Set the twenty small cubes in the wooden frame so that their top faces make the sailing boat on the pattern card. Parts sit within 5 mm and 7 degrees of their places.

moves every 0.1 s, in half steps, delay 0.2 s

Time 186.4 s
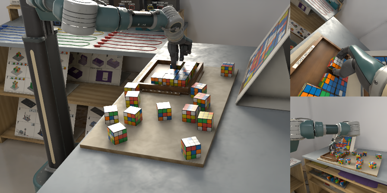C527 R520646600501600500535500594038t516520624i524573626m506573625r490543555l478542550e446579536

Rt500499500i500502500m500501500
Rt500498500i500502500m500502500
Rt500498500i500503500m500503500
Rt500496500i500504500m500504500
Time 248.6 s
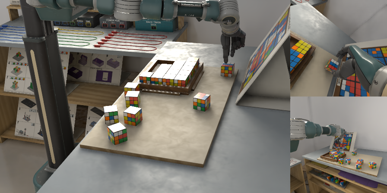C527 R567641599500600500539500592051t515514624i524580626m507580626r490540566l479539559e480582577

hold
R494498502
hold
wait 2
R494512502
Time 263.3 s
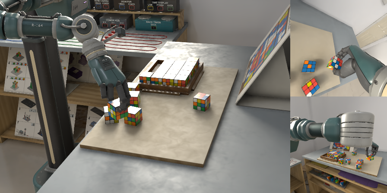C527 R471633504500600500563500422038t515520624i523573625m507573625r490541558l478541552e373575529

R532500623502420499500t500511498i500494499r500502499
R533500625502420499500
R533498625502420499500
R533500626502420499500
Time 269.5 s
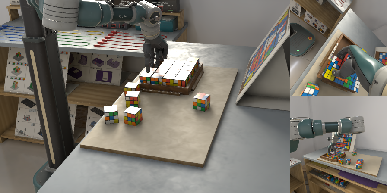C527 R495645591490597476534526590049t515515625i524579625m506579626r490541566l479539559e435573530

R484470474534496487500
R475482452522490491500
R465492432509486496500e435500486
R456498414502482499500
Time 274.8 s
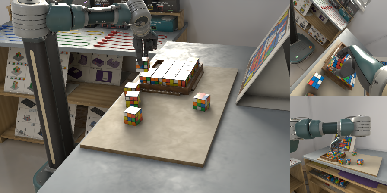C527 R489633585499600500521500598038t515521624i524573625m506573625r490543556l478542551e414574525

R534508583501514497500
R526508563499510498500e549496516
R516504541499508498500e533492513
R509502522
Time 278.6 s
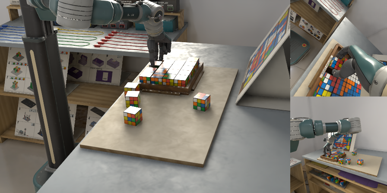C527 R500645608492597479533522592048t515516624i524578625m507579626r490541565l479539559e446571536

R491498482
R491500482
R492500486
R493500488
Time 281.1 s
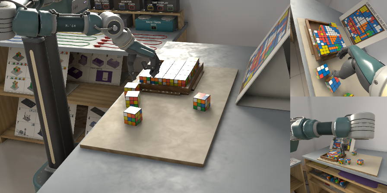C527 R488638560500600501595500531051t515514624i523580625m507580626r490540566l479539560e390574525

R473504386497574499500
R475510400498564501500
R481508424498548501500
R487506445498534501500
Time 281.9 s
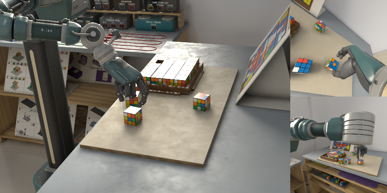C527 R479641522500600501588500452051t515514624i523580625m507580626r490540566l479539560e377575528

hold
R499512503500502500500
R500526500500504500500
R500534500500504500500
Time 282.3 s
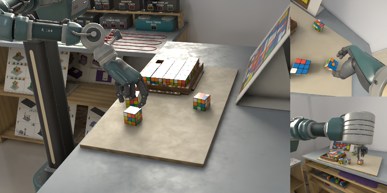C527 R479641521500600500587500451051t515514624i523580625m507580626r490540566l479539560e377575528

R499532503
R500524504
R497516503t500503500i500497500m500497500
R499508503t500505500i500495500m500495500
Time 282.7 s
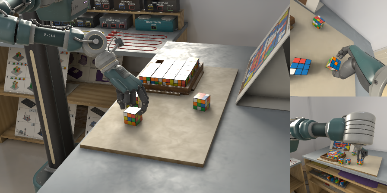C527 R479648521500600500586500449051t515514624i523580625m507580626r490540566l479539560e379576527

Rt500505500m500495500
Rt500505500i500495500m500495500
Rt500504500i500495500m500495500
Rt500504500m500499500
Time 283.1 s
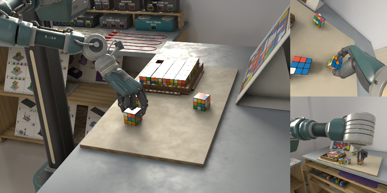C527 R479649521500600500586500449041t515519624i523575625m506575626r490540566l479539560e379576527

Ri500499500m500498499
R499500503t500508498i500498499m500497498r500500498l500500498
R499490503t501512498i500496499m500494498r500500497l501500497
R499474503t501511498
R501450502t501511498i499494499m499493499r500500497l501501497
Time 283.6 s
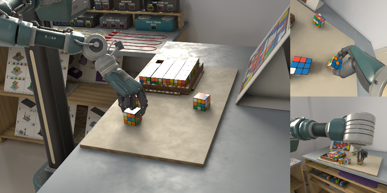C527 R479649521500600500586500449039t515520624i524573625m507573625r490540565l478539559e379576527

R501432502r500500497
R504428509l501500498
R507440519r500500497l500500498
R516460541500498500500
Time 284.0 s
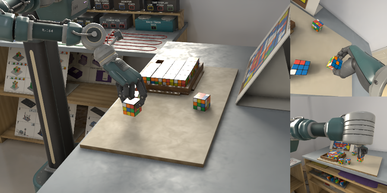C527 R479637521500600500586500449038t515520624i523573625m506573625r490540561l479540555e377575528

R526482567500496500500m500494498r500501497l500500498
R538494593500494500500
R544500609500494500500t500511498r500501498l500501498
R547498617500494500500
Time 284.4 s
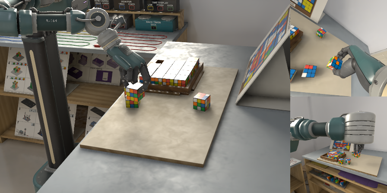C527 R484632533500600500587500451038t515520624i523573625m506573625r490541558l479540553e382575526

R546500621500494500500
R546498621500494500500r499501499l500501499
R548498621500494500500
R548498621500492500500
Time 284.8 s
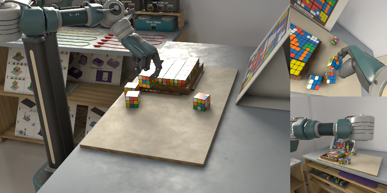C527 R493633553500600500589500454038t515520624i523573625m506573625r490541557l478541552e396575524

R546500621500492500500
R546500621500492500500
R546500621500494500500
R548500619502494499500
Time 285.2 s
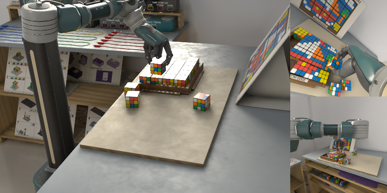C527 R502633577500600500591500459038t515520624i523573625m506573625r490542556l478541551e420578526

R546500620502494499500
R543502612500494500500
R540506605499494498500
R532508584499494498500
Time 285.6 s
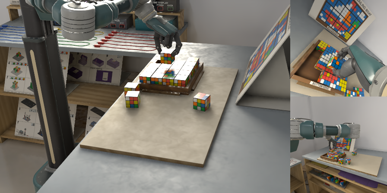C527 R512633600500600500593500463038t515520624i523573625m506573625r490542556l478541551e445582536

R522506564
R513504540
R507502523
hold
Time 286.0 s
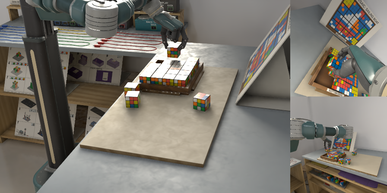C527 R518634616500600500594500465038t515520624i523573625m506573625r490542556l478541551e460585548

hold
hold
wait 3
R501506502500498500500
R500512500499498503500
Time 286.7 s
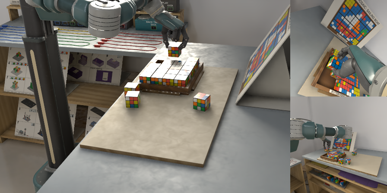C527 R519635617500600500594500465038t515520624i523573625m506573625r490542556l478541551e462586550

R500522500499498503500
R498526501
R497526499t499511498r500501499
R497520497
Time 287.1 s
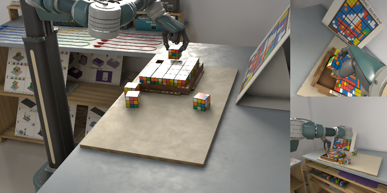C527 R519638617499600500594501467038t515520624i523573625m506573625r490542556l478541551e462587550

R497514497
R498512501
R499518503
R499526503
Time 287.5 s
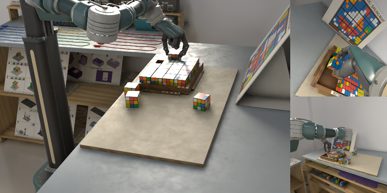C527 R519642616499600500594501467038t514520624i523573625m506573625r490543556l478541551e461589549

R499526503
R499520503t500509499i500496500m500496499
R499510503t500503500i500499500m500499500
Rt500499500i500501500m500501500
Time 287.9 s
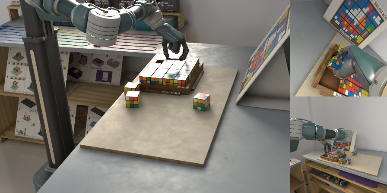C527 R519647616499600500594501467038t514520624i523573625m506573625r490543556l478541551e460592550

Rt500499500m500501500
Rt500498500i500502500m500502500
Rt500498500i500503500m500502500
Rt500497500i500503500m500503500
Rm500503500r500499502l500499501
Rt501499500i500502500r501497503l501498505
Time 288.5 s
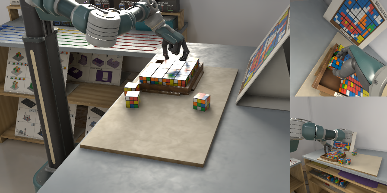C527 R519647616499600500594501467043t514517624i523575625m506575626r490543556l478541551e460593550

Rr500498506l500499504
R499498503499500496500r500499504l500499503
R495494504494500483500l500500502e499498498
R491492505489500470500r500500502l500500503
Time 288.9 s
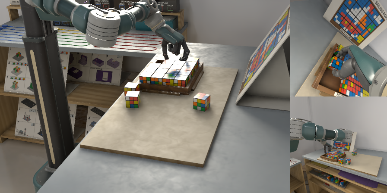C527 R519647616499600500594501467048t515516624i523578625m506578626r490540559l478540554e460593550

R491488505486500463500r500499503
R495490504489500466500l501500502
R504494500494500479500r500500502
R516498496r500500502l501500501
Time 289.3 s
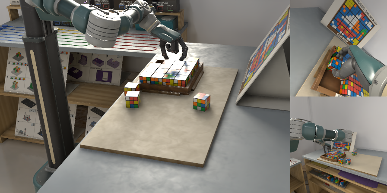C527 R519646616516598493593483467048t515516624i523578625m506578626r490540563l478540557e460594550

R525498493497500499500
R527498492r500500501l500499501e504486499
R524500495
R518500495
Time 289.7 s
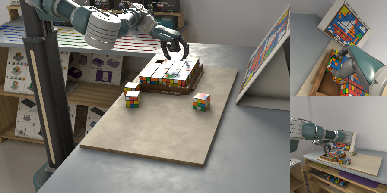C527 R522645615525596490591473468048t515515624i523578625m506578626r490540565l479540559e460595550

R510500498
R506498500
R504498500
hold
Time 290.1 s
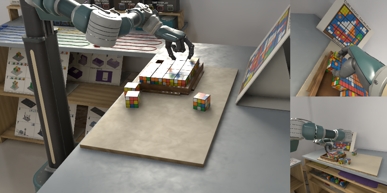C527 R526645614525596490591473468048t515515624i523578625m506578626r490540566l478539559e460593550

hold
hold
R498486501505500513500
R500474500511502528500t500499500i500502500m500502500
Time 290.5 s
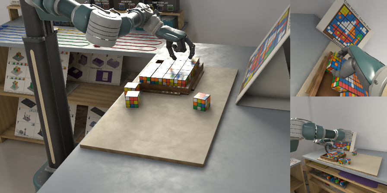C527 R526645614525596490591473468048t515515624i523578625m506578626r490540566l478539559e460593550

R504464488514508535500
R507468474515518535500
R510478447510536522500e496478491
R509490424505554509500e491488488
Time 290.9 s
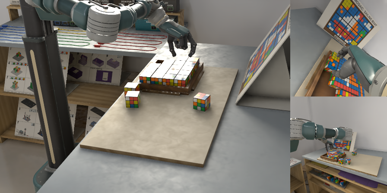C527 R526640612507600496593492463050t515514624i523580625m506580626r490540566l478539559e461589550

R512498401501570502500e489498489
R513500388500578500500e491504493
R514500381498582501500e494506496
R514498379497584499500e497506499
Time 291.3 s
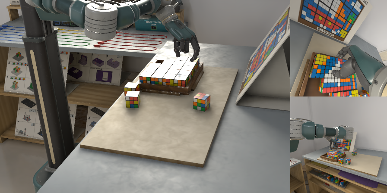C527 R528638596500600501572501430051t515514624i523580625m506580626r490540566l478539559e459586548

R514498379497584499500e501506502
R512500380498584501500e507504508
R513502382498582501500e515488511
R513504384498582501500e522482517
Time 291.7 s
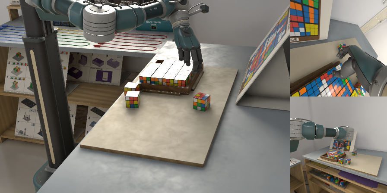C527 R531638568500600501514501401051t515514624i523580625m506580626r490540566l478539559e458588547

R512504392497574499500e526492522
R509506407497566499500e528502528
R505508430497550499500
R504506449498536501500
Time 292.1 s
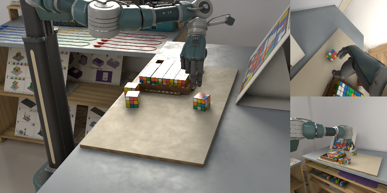C527 R534639548500600501467501405051t515514624i523580625m506580626r490540566l478539559e462585550

R502502471498520501500
R500500489498510501500
hold
R499498503
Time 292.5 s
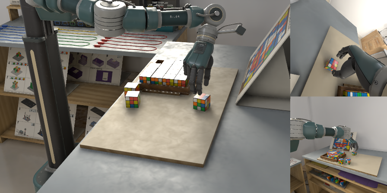C527 R535641538500600500447500415051t515514624i523580625m506580626r490540566l478539559e466586554

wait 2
R498512501
R498526501
R498534501
R499532503
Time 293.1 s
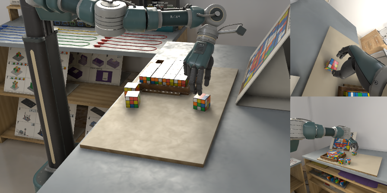C527 R535641538500600500446500416051t515514624i523580625m506580626r490540566l478539559e466586555

R497524503
R499516503t500503500i500497500m500497500
R499506503t500505500i500495500m500495500
Rt500505500m500495500
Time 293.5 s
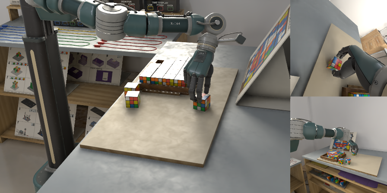C527 R535648538499600500446500416051t515514624i523580625m506580626r490540566l478539559e466590556

R497500503t500505500i500495500m500494500
Rt500504500i500495500m500495500
Rt500501500i501500500m500499500
Rt500506499i500499500m500498499r500501499l500501499
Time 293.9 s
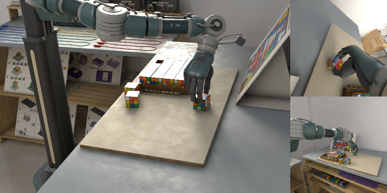C527 R535649538500600500446500416041t515519625i523575625m506575626r490540566l478539559e466590556

Rt501510498i500497499m500496498r500500497l501500497
R499490503t501511498i499495499m500495498l501501497
R498472501t501512498i499493499m500493498r500500497
R498450501r500500497l501501498
R499432503r500500497l500500498
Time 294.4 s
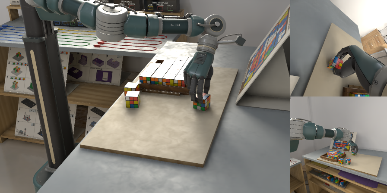C527 R535648538499600500446500416038t515521624i523574625m506574625r490540563l479539557e466590556

R498430507500496500500r500500497l500500498e498460490
R496442512500488500500e490470485
R491462523500474500500r500501497l500501498e477476474
R486482535500458500500e469474465
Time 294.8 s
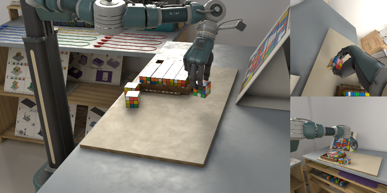C527 R535635539500600500449500414038t515521624i523573625m506573625r490540559l479540554e465583553

R479494551500442500500e460476457
R474498561500430500500r500501499l500501498
R472498566500422500500
R472498566501420502500
